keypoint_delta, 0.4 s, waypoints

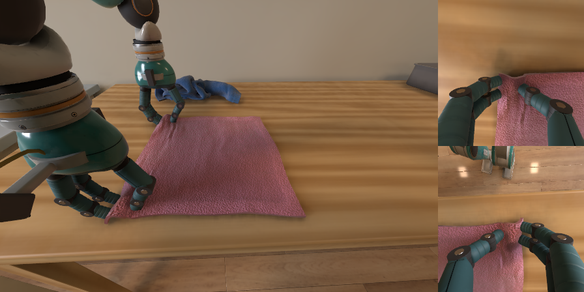R -145 212 125, 0 100 1, -100 0 -4, 21, tips 0 -20 145, 12 19 146, -12 17 147. L -148 211 383, 0 100 0, 100 0 4, 21, tips 0 19 146, 12 -19 146, -12 -19 146. Base. Head 14 39. Camera 230, 0 63 78, 100 0 0

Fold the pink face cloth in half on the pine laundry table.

R506502500488500500510500501t500505501i500494501m500492500 L505502500479499500520499502t500492500i500506500m500506500 B500500500 E500500
